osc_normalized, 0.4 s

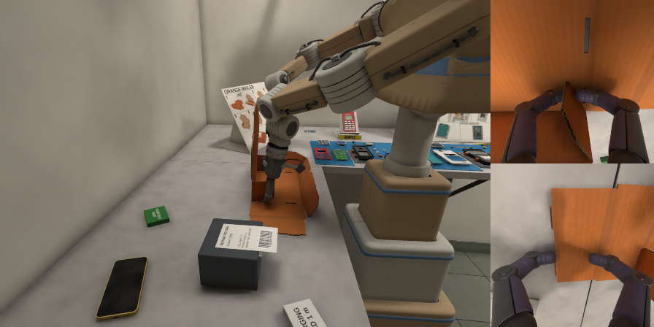R 395 -245 3, 5 14 -99, 3 99 14, 44, tips 0 -30 130, 0 30 131. L 419 79 0, 16 -3 -99, 2 100 -3, 1, tips 0 12 128, 0 -5 129. Base. Camera 414 800 412, 9 -92 -38, -100 -9 -1

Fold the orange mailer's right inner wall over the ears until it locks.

[0.005, 0.068, 0.048, 0.341, -0.022, 0.021, 0.45, 0.000, 0.009, -0.001, 0.000, 0.000, 0.000, -0.002, -0.004, 0.002, 0.000, 0.000, 0.000, 1.00, 0.000, 0.000, 0.000, 0.000, 0.000, 0.000, 0.000, 0.000, 0.000]
